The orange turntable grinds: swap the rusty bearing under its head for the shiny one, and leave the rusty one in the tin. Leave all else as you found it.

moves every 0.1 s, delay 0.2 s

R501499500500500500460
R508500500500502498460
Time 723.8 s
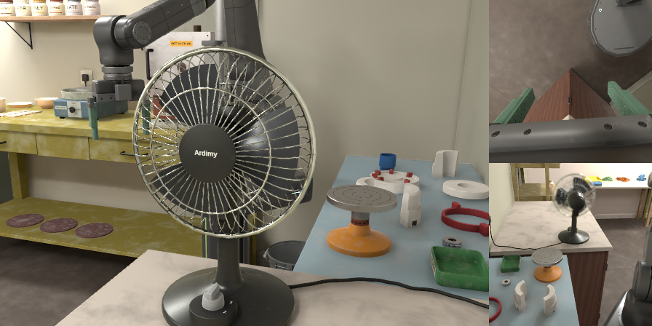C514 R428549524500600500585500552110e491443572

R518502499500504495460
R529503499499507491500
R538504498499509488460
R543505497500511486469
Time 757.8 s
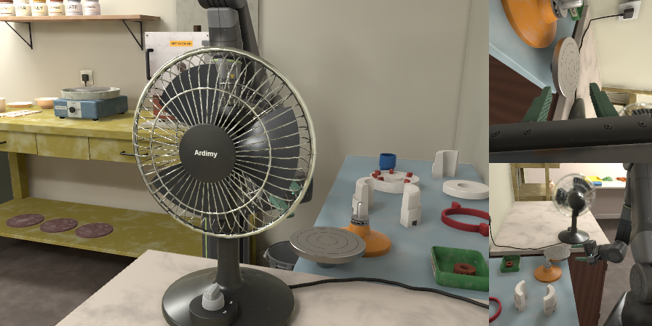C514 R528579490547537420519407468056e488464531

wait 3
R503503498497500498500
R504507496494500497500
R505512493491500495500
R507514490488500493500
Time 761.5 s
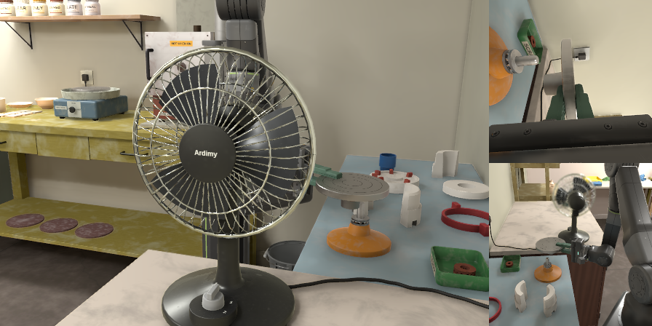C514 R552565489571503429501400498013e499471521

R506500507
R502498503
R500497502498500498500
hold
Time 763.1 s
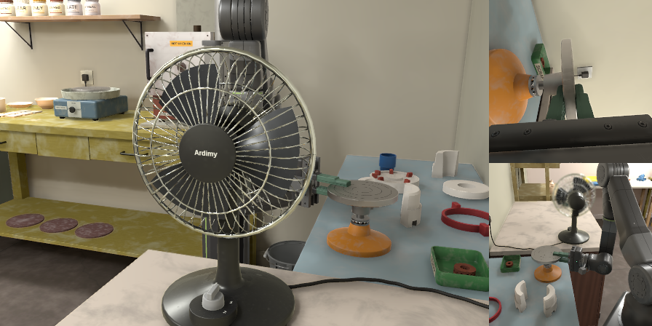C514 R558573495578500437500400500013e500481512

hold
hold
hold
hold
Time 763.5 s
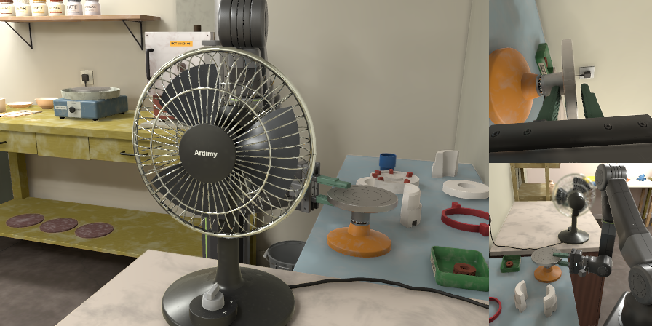C514 R558575495578500437500400501030e500485509

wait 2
R494499505500500500520
R488499510
R482500516
R477498520501500501500
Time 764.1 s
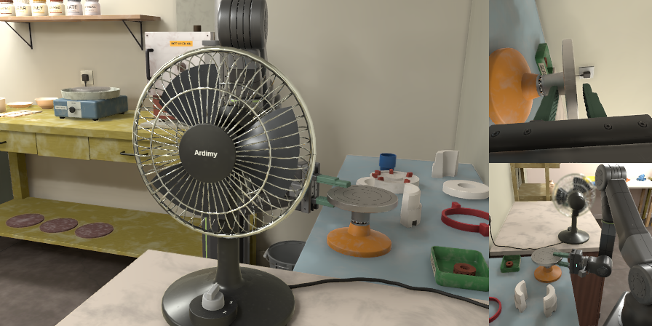C514 R557575496578499437500400501035e499486509

R472488524504500504500
R471479525506500508500
R477476521507500510500
R486480514507500508500
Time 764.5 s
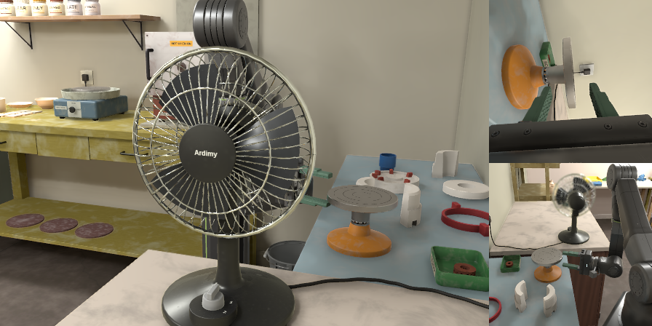C514 R547574504578503437502400498055e486483514

R494488506504500505500
hold
hold
hold
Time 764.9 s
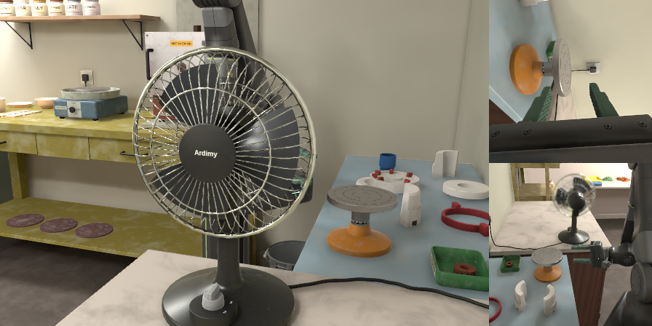C514 R540566510577517438513401489055e485463534

R501500501
hold
hold
hold
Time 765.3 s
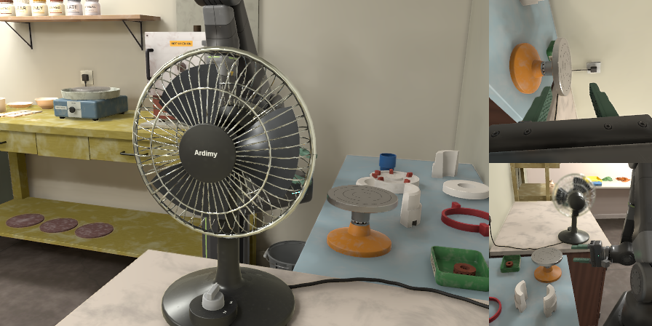C514 R540566510577517438513401489055e485462534

hold
hold
hold
hold
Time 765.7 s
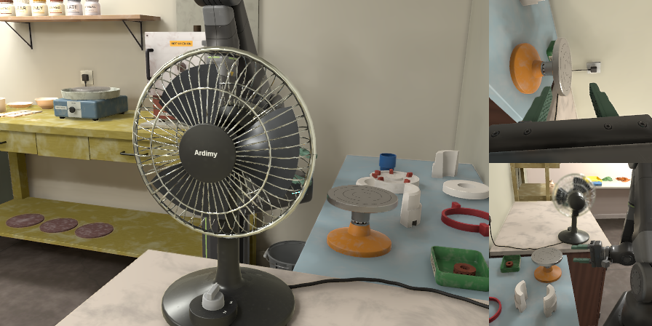C514 R540566510577517438513401489055e485462534

hold
hold
hold
hold
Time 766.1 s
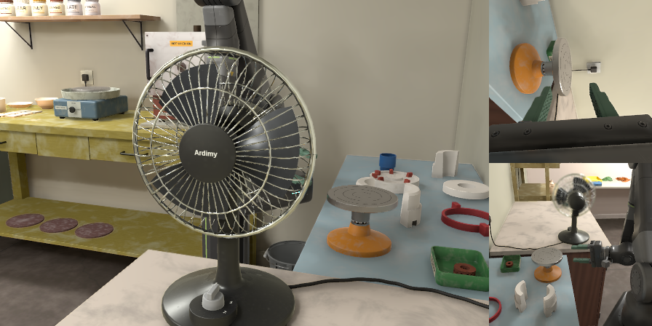C514 R540566510577517438513401489055e485462534

done
